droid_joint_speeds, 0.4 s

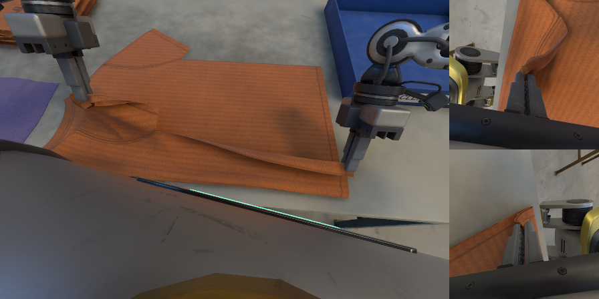R joints 95 40 -117 105 -60 92 -42, 285 -195 871, -65 -11 -75, -74 -13 66, 4. L joints 99 77 -102 114 -65 108 -41, 268 333 946, -52 -10 -85, 84 14 -53, 3. Torso joints 378. Base. Head 14 66. Camera 98 15 1228, 40 10 -91, 25 -97 0

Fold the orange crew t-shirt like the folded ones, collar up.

[0.07, 0.09, 0.01, 0.19, -0.04, -0.05, 0.10, 0.98, 0.24, 0.46, 0.28, 0.51, 0.22, 0.13, 0.15, 0.99, 0.000, 0.000, 0.000, 0.000, 0.00, 0.00]
